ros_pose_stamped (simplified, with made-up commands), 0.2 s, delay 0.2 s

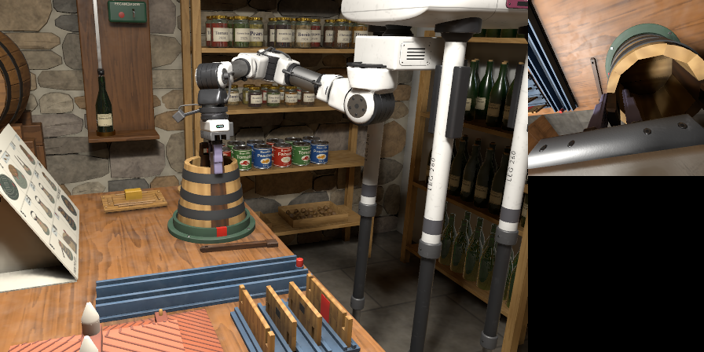R 658 -10 178, 0 14 -99, 1 -99 -14, 24. Base. Camera 934 1109 502, -32 -90 -29, -94 33 2
pose: {position: {x: 0.6575, y: -0.0096, z: 0.1779}, orientation: {x: -0.997, y: -0.004, z: 0.002, w: 0.071}}
gripper: {position: 0.0240}
base: {forward: 0.0000, left: 0.0000, turn_left: 0.000}

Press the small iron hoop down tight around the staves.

pose: {position: {x: 0.6572, y: -0.0135, z: 0.2150}, orientation: {x: -0.997, y: -0.004, z: 0.002, w: 0.071}}
base: {forward: 0.0001, left: 0.0002, turn_left: 0.000}
